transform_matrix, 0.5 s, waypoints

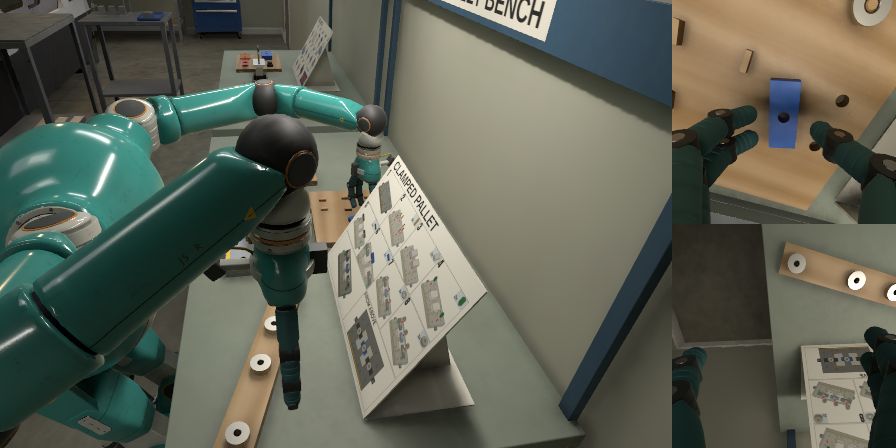R 362 -409 260, 0 0 -100, 0 100 0, 126, tips 0 -75 146, 12 74 147, -12 74 147. L 603 176 59, -1 0 -100, 30 -95 -1, 43, tips 0 31 145, 12 -30 147, -12 -29 147. Base. Camera 346 -761 663, 16 81 -56, 98 -17 3
right matrix: -1.000 0.001 0.003 0.362 0.001 1.000 -0.001 -0.409 -0.003 -0.001 -1.000 0.260; gripper: 0.126; thumb: 0.000 -0.075 0.146; index: 0.012 0.074 0.147; middle: -0.012 0.074 0.147
left matrix: 0.954 0.298 -0.007 0.603 0.298 -0.954 0.004 0.176 -0.006 -0.006 -1.000 0.059; gripper: 0.043; thumb: 0.000 0.031 0.145; index: 0.012 -0.030 0.147; middle: -0.012 -0.029 0.147
base: 0.000 0.000 0.000

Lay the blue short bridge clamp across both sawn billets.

left matrix: 0.956 0.295 -0.007 0.603 0.295 -0.956 0.003 0.176 -0.006 -0.005 -1.000 0.034; gripper: 0.025; thumb: 0.000 0.021 0.145; index: 0.012 -0.019 0.147; middle: -0.012 -0.020 0.147
